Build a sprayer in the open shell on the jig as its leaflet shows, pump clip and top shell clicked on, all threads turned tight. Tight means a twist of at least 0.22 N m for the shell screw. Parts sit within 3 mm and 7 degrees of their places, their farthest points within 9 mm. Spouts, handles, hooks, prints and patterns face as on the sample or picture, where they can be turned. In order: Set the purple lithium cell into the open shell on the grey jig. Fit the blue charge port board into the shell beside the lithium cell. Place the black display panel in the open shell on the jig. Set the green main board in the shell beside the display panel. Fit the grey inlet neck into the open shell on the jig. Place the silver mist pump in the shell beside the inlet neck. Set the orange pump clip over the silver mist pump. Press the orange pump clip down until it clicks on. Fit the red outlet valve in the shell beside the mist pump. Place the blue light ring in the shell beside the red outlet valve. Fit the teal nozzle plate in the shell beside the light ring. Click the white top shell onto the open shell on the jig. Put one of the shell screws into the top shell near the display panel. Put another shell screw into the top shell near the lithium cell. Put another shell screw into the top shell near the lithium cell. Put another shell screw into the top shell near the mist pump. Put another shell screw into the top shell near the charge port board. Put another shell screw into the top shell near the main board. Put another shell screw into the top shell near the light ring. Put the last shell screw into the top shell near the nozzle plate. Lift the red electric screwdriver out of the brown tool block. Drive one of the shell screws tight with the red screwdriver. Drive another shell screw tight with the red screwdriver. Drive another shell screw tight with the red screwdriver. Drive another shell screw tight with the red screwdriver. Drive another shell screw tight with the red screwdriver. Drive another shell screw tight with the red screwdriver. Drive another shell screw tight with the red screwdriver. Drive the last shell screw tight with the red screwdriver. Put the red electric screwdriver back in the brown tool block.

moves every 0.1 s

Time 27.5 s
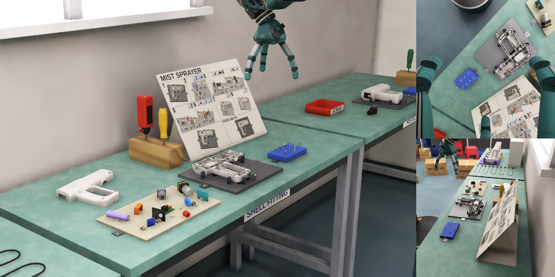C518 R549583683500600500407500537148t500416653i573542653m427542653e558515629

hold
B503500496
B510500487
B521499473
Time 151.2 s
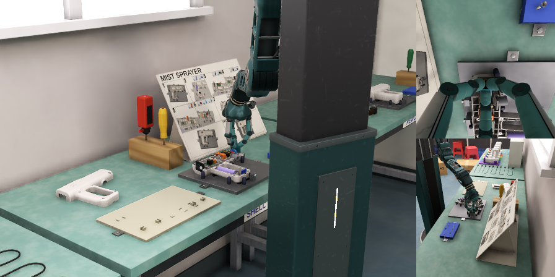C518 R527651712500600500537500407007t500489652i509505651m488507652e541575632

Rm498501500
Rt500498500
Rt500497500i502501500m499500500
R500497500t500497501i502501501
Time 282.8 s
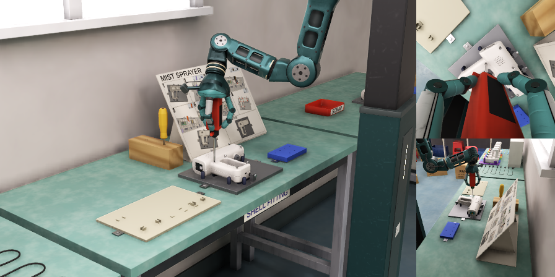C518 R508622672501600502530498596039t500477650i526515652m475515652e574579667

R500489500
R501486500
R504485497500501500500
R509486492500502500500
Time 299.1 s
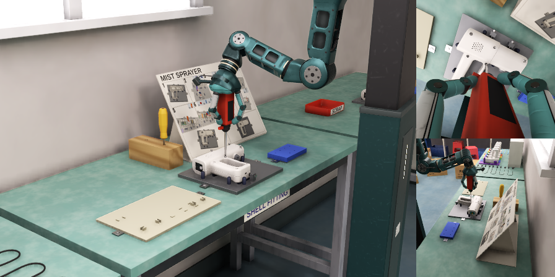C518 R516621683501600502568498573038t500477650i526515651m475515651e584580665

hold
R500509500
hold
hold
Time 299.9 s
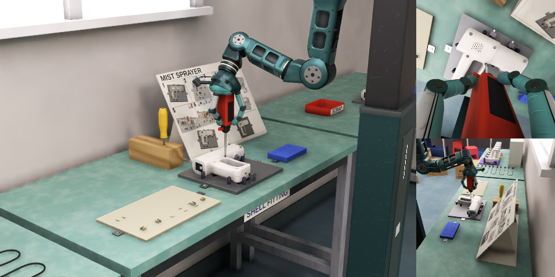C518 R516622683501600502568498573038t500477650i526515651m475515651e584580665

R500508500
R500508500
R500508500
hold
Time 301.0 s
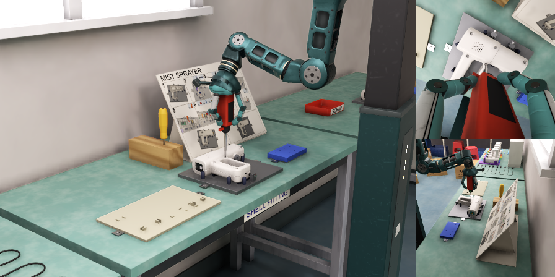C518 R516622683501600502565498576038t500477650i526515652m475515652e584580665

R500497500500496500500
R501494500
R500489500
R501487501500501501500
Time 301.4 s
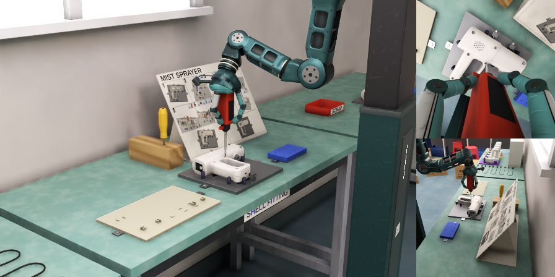C518 R516620683501600502562498578038t500477650i526515652m475515652e583580665

R503485505500502500500
R507486511500504500500
R514488524500509500500
R522492535500514500500
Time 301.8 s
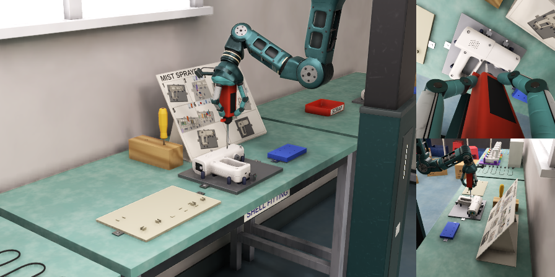C518 R519615688500600502567499574038t500477650i526515652m475515652e582580666

R525494540500516500500
R523496537500515500500
R517499528500510500500
R511503518501506499500
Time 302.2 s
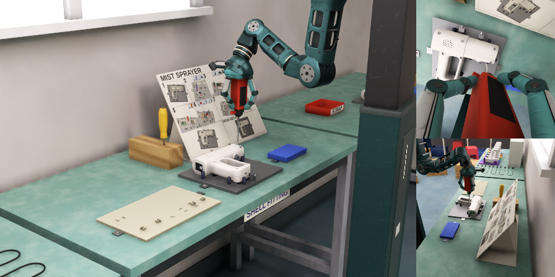C518 R528614703500600500580500559038t500477650i526515652m475515652e583579667

R505503508
R501501503
hold
hold
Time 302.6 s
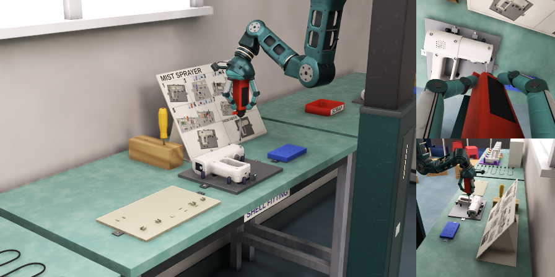C518 R529615705501600501582498558038t500477650i526515652m475515652e583579668

R501502499
R502504499
R502505498
R501504499
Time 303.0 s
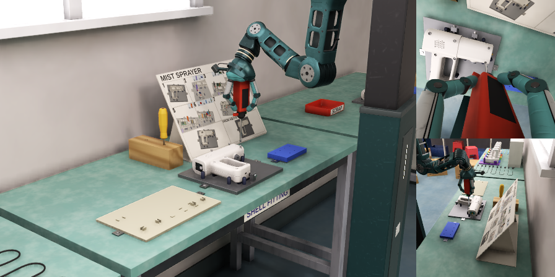C518 R529617705501600502582498558038t500477650i526515652m475515652e584580667

R501504499
R500503500
R500503500
R500503500
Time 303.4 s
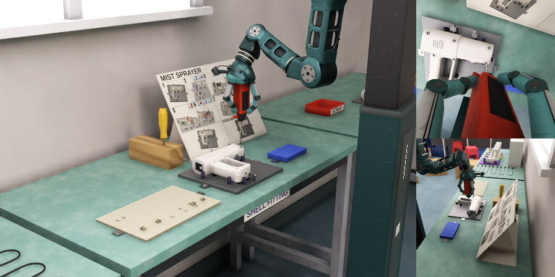C518 R529618705501600502582498558038t500477650i526515652m475515652e585580666

R501503500
R500503500
R500504500
R500506500
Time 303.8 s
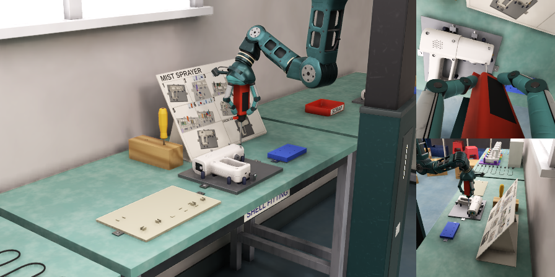C518 R529619705501600502582498558038t500477650i526515651m475515651e585580666

R500508500
R500509500
hold
R500509500
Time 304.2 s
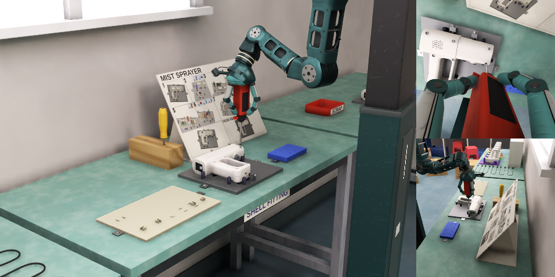C518 R529619705501600502582498558038t500477650i526515651m475515651e585580666

hold
R501509500
R501509500
hold
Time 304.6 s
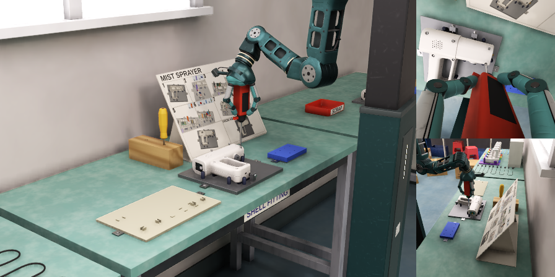C518 R529620705501600502582498558038t500477650i526515651m475515651e585580666

R500509500
R500509500
R500509500
hold
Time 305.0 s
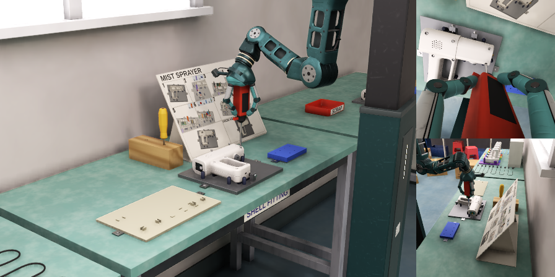C518 R529620705501600502582498558038t500477650i526515651m475515651e585580666

R501509500
hold
R500509500
hold
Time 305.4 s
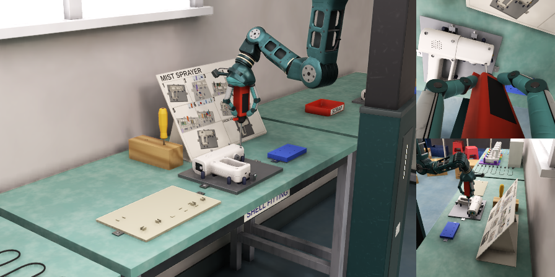C518 R529620705501600502582498558038t500478650i526515651m475515651e585580666

hold
R500509500
hold
R501509500
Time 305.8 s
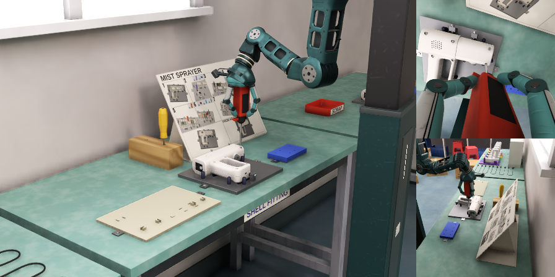C518 R529621705501600502582498558038t500478650i526515651m475515651e585580666

R501509500
R500509500
R500509500
R500509500
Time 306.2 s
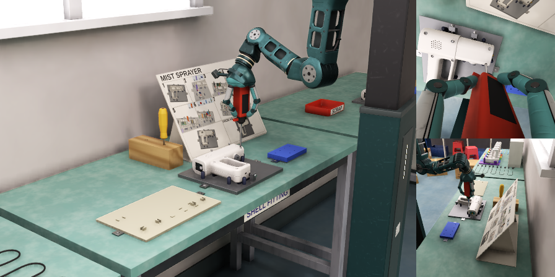C518 R529621705501600502582498558038t500477650i526515651m475515651e585580666

hold
R500509500
hold
hold
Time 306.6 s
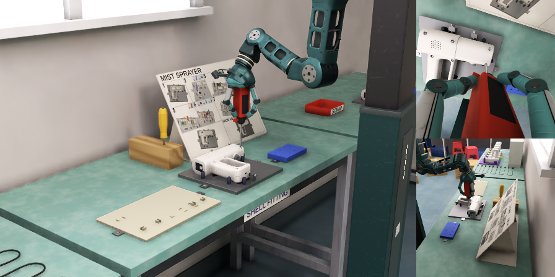C518 R529621705501600502582498558038t500477650i526515651m475515651e585580666

hold
R501508500
hold
hold
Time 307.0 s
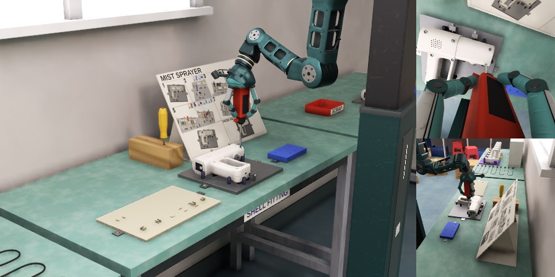C518 R529621705500600502580498560038t500478650i526515651m475515651e585580666

R501509500499503500500
hold
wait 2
R501505500
R501502500
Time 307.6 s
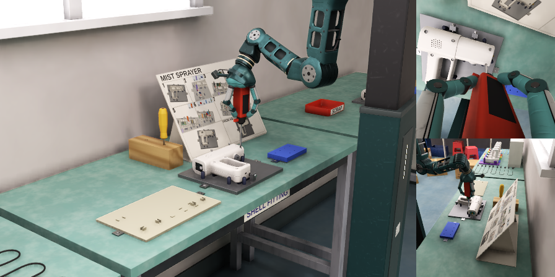C518 R529621705500600502580499560038t500478650i527515652m475515651e585580666

R500500500500499500500
R501499500500496500500
R501497500500497500500
R500494500
